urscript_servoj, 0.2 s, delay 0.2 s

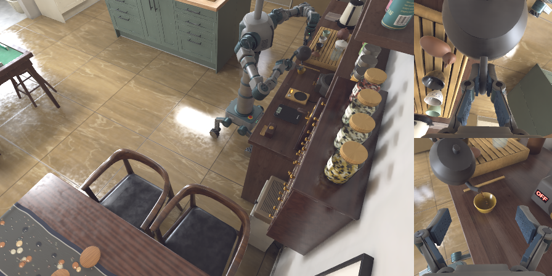R joints 68 40 -89 137 -151 36 44, 338 79 1043, 27 87 -41, 95 -31 -2, 96. L joints 63 73 -48 139 -85 115 -3, 294 327 1075, -5 14 -99, -92 -39 -1, 8. Torso joints 411. Base. Camera 713 -1602 2268, -35 48 -81, 82 58 -1
servoj([1.1797, 0.6982, -1.5565, 2.3963, -2.6441, 0.6298, 0.7720]) # right
rq_move(1) # right
servoj([1.1048, 1.2753, -0.8313, 2.4297, -1.4765, 1.9997, -0.0582]) # left
rq_move(234) # left
set_torso([0.411])
set_base([0.000, 0.000, 0.0000])

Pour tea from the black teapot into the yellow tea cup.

servoj([1.1741, 0.6978, -1.5587, 2.3931, -2.6495, 0.6261, 0.7705]) # right
servoj([1.1026, 1.2770, -0.8312, 2.4265, -1.4719, 1.9946, -0.0598]) # left
rq_move(254) # left
set_torso([0.414])
set_base([0.000, 0.000, -0.0002])
